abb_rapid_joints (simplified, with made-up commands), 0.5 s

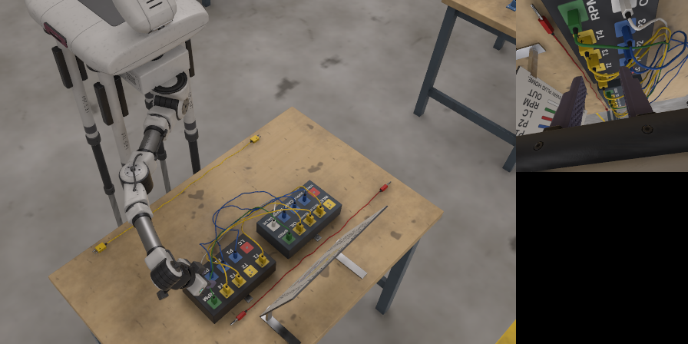R joints 61 92 -86 43 -58 103 78, 777 -313 183, -1 56 -83, -100 0 1, 40. Torso joints 672. Base. Camera 1441 -771 1649, -45 45 -77, 70 72 1
MoveAbsJ [60.8,91.6,-86.0,43.2,-58.3,103.5,78.1], v10, fine, tool0;
g_MoveTo 39.6;
Set_torso [671.7];
Set_base [0.0,0.0,0.0];

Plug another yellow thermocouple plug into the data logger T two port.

MoveAbsJ [85.0,101.0,-91.1,85.6,-68.1,96.8,97.0], v400, fine, tool0;
g_MoveTo 45.8;
Set_base [0.0,0.1,0.0];
